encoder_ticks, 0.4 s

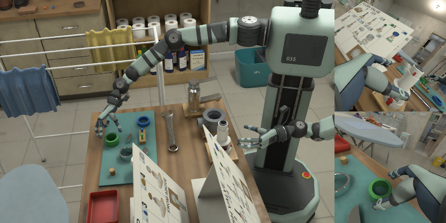R joints 86 79 39 46 -11 -24 -16, 450 -705 56, 45 35 -82, 62 -79 0, 72, tips 13 -3 105, 19 81 107, 5 82 105, -8 34 55. L joints 74 11 46 100 -51 26 -27, 410 -171 123, -12 -99 -9, -99 12 0, 78, tips 13 7 104, 20 -82 107, 5 -86 105, -8 -34 56. Torso joints 740. Base. Camera 1326 -134 950, -74 -26 -62, -29 95 -6
3029,2952,2493,2574,1918,1778,1868,72,13,-3,105,19,81,107,5,82,105,-8,34,55,2895,2172,2571,3188,1463,2344,1744,78,13,7,104,20,-82,107,5,-86,105,-8,-34,56,740,0,0,2048

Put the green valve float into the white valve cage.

2951,2919,2515,2552,1871,1801,1917,63,13,1,105,20,85,105,5,74,105,-9,34,55,2895,2172,2571,3189,1462,2344,1743,79,13,7,104,20,-85,105,5,-85,105,-8,-34,56,740,0,0,2048
